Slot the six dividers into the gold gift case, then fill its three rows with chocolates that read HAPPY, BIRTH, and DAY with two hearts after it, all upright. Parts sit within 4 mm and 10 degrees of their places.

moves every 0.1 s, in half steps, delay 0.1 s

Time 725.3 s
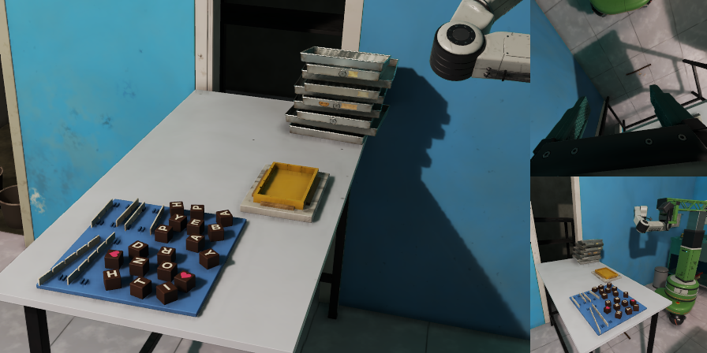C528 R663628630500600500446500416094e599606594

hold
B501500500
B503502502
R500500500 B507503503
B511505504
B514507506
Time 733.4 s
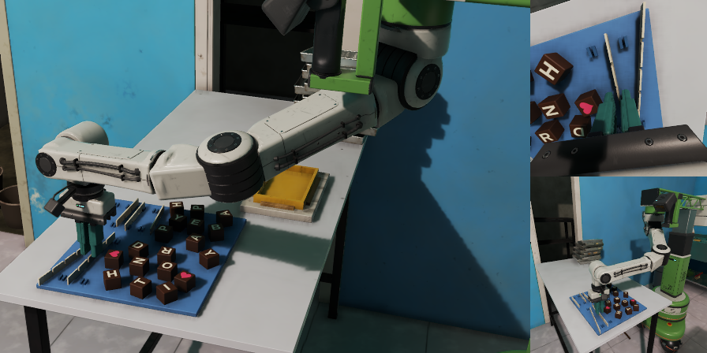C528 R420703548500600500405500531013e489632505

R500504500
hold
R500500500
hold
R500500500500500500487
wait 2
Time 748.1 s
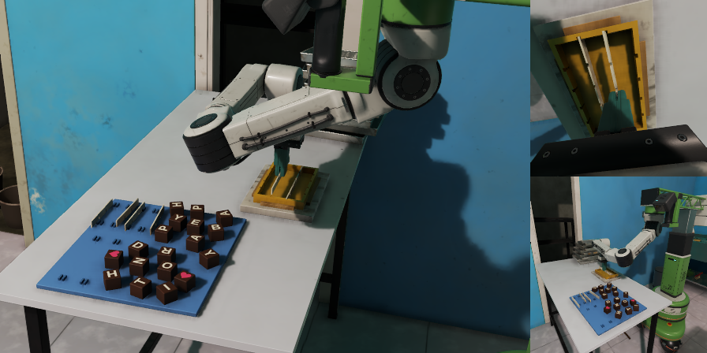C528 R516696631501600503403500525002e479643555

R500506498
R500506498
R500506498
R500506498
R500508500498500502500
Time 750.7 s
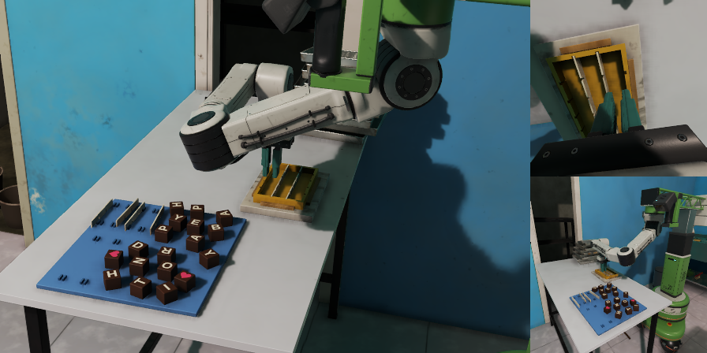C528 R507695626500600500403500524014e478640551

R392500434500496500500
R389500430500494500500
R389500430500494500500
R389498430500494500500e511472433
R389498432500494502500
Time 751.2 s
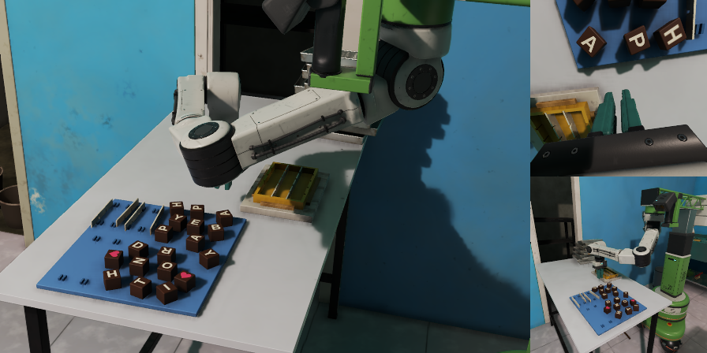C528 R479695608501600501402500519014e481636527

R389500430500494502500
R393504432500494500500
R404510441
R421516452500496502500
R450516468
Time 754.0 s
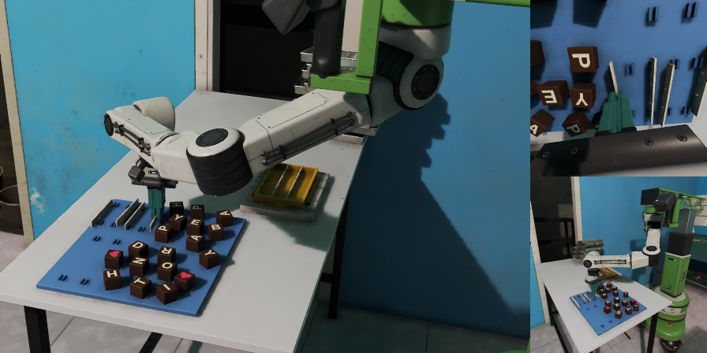C528 R447702588500600500401500514002e484634515

R525454512500516498500
R552470528502534498500
R581486544502554500500e493490508
R604494554502570500500
R620498561502580498500
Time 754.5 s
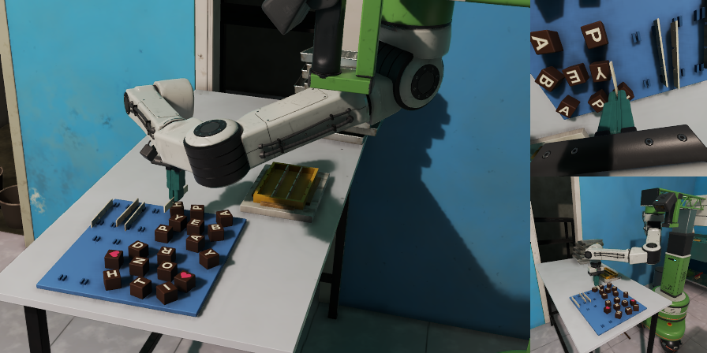C528 R460694595500600501409500542002e483630515

R626500565502584496500
R624500565500584498500e478500559
R624500565500582498500e475496572
R624500563500582496500e476498584
R624500563502582496500e479500597
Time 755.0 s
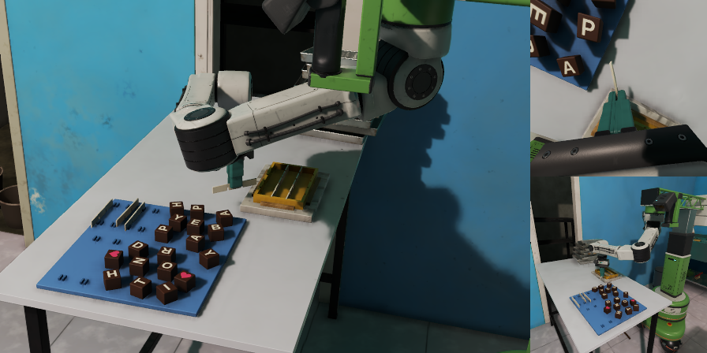C528 R492694612502600501463500593002e478629528

R616502560502578496500
R602504553500568498500
R577506540500552498500
R546508523500530498500
R519508509500512498500
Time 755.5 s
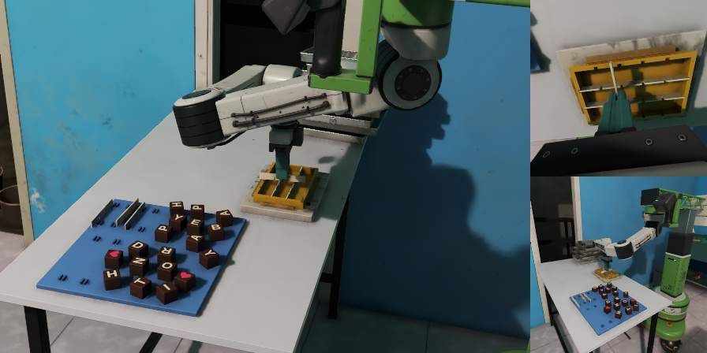C528 R518695625504600499522500597002e475630553

hold
hold
hold
R500502500
R500504500
R500506500
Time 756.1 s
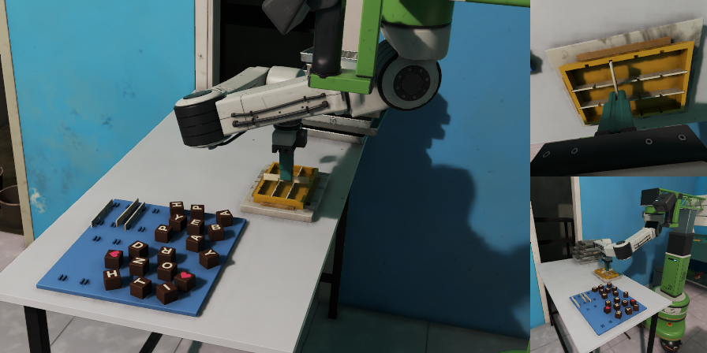C528 R519696626505600499525500597002e475631555

R500506500500502500500
R500506500
R498506500
R498506500502500502500
R500508500
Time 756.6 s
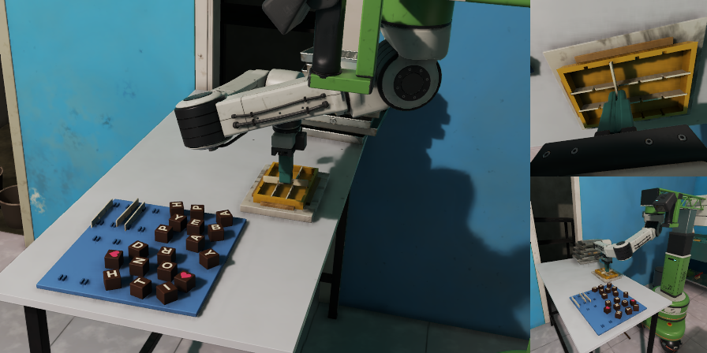C528 R519698626505600499526500597002e475632555

R500510500500500502500
R502512500500500504500
R502514500502500506500
R502514500502500504500
R500514500
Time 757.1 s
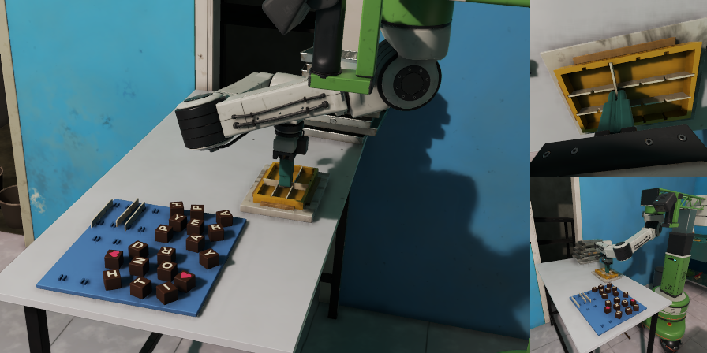C528 R519701626501600500526500597002e475633555

R500514500500500502500
R500496500500500500500
hold
hold
hold
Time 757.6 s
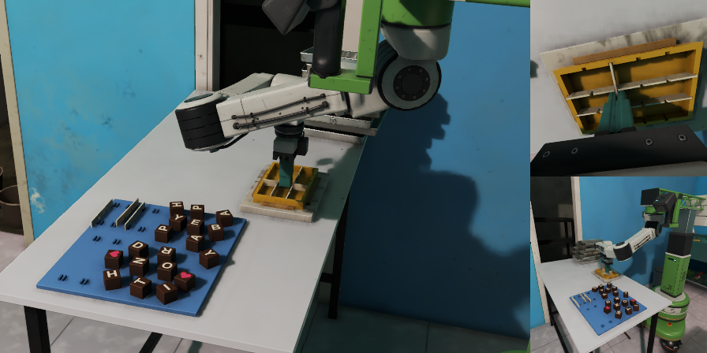C528 R519701626501600500526499597002e475633555

hold
hold
R502500500
R502504500
R502506500
R500508500
R500508500
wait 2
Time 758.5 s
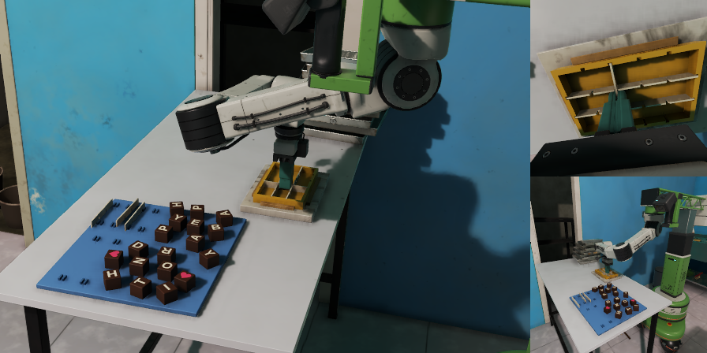C528 R519702626501600500526499597002e476634555

R500500500
hold
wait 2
R500500500500500500510
hold
hold
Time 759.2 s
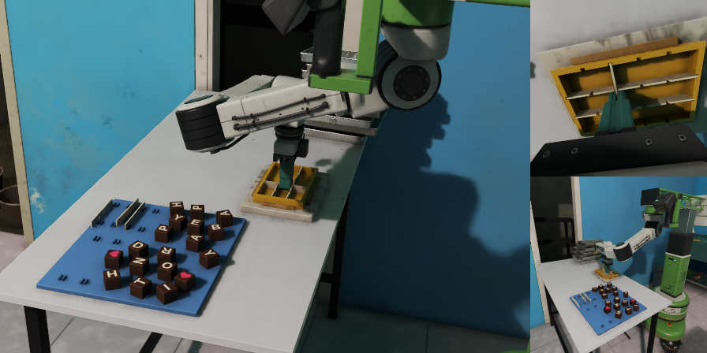C528 R519702626500600500526500597002e476634555

hold
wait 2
R500496500
R500488500
R498478498500498500500
R486470493500492500500
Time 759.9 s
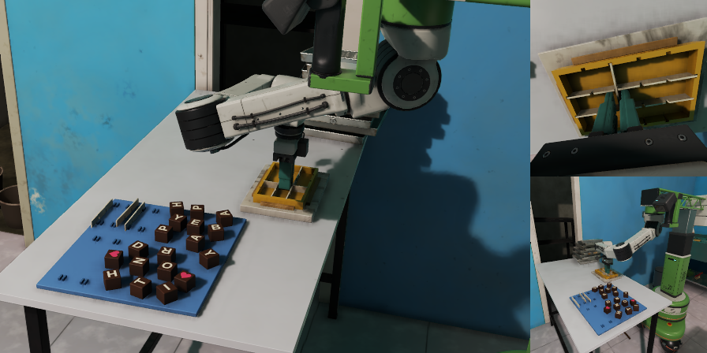C528 R519701626500600500526500597012e475633555

R467468488500484500500
R435478479500468500500
R410490469498454500500
R390498462498444500500
R381498459500440500500
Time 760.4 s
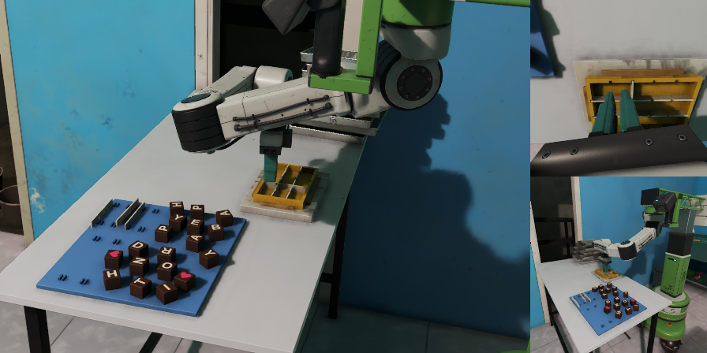C528 R507695621500600500504500600012e475630545

R377500457500440500500e511492429
R377500457500440500500e510490443
R375500459500438502500
R377500459500438502500
R377500457500438502500
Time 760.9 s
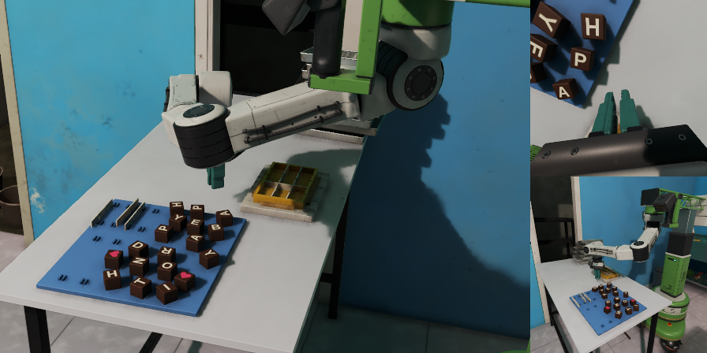C528 R474695610501600500451500587012e478629528

R377500457500438500500
R377502459500440500500e498494502
R382504461498442502500e495492510
R396510466500448502500e495498516
R418516474500458502500
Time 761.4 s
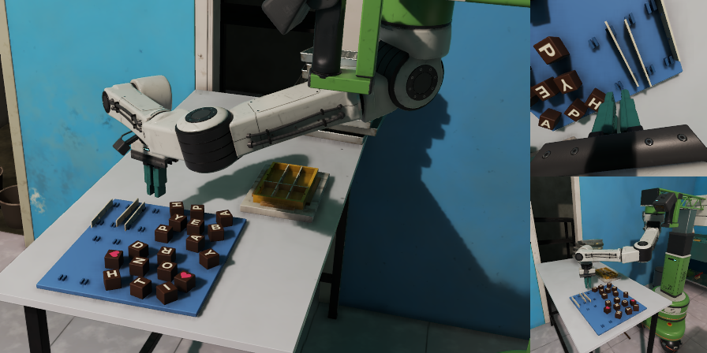C528 R442696599501600500412501548012e478628525

R447516484500474502500
R474510492500488502500
R492506497
hold
R500500502500500500500
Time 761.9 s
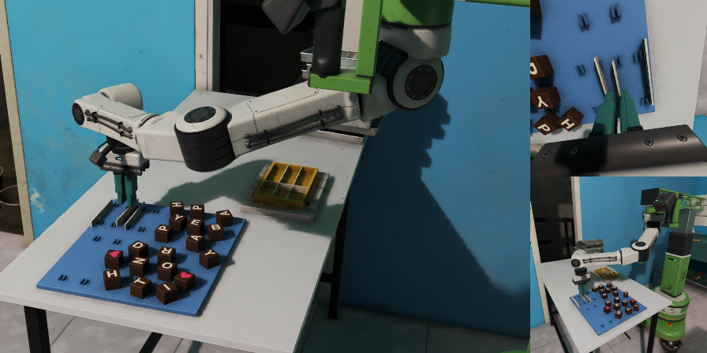C528 R430699594501600500404501527012e478630528

hold
hold
R502508502
R500522502500500502500
R500528502
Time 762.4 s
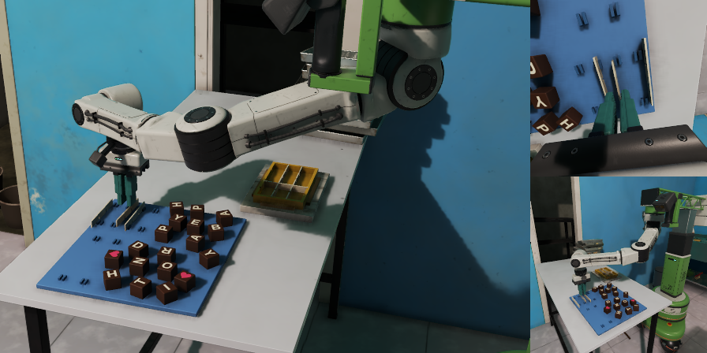C528 R430700595501600500404501527012e478630529

R500526502
R502516502
hold
R500500500
hold
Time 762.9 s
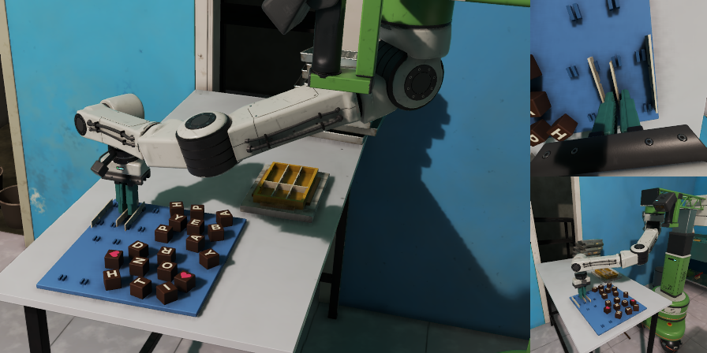C528 R430705595500600500404500527012e479633530

R500500500
R500500498500500500489
hold
R500498500
hold
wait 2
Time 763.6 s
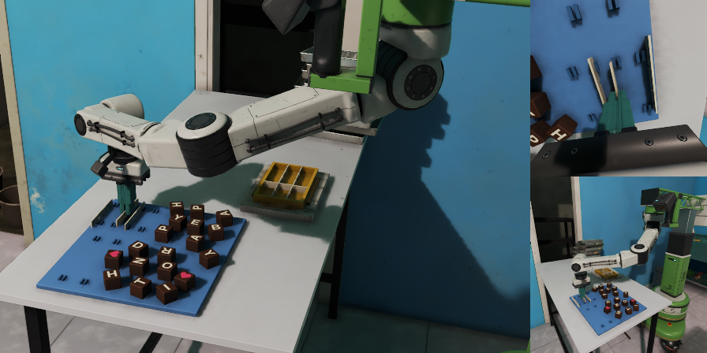C528 R430705595500600500404500527002e479633530

R500496500
R500484500
R502468500
R506454502500504500500
R518450507500510500500e495472490
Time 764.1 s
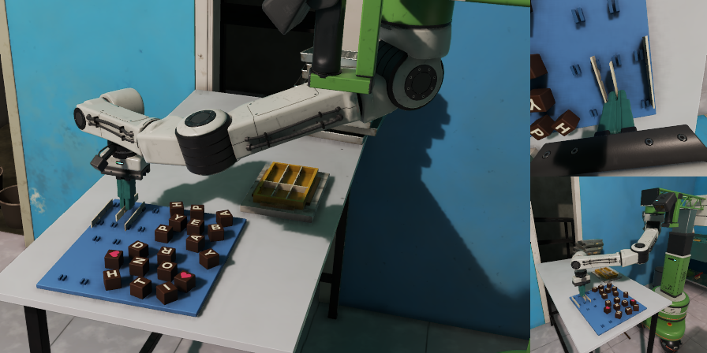C528 R430701595500600500404500527002e478631529

R547462521500522500500e497478488
R578480534500536498500e501490488
R607494546500550498500e503502492
R623498551502560498500e502506500
R633500554502564498500e499508510
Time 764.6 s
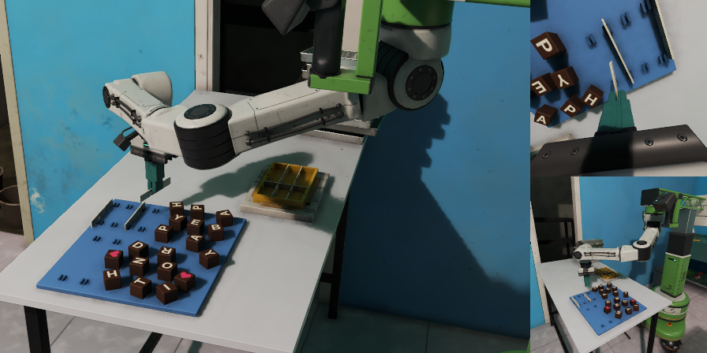C528 R448694603500600501417500555002e478627526

R632500556500564496500e494506524
R634502556500564496500e491506537
R634500558500564496500e490508551
R632500556502564496500e490506561
R632500556500564496500
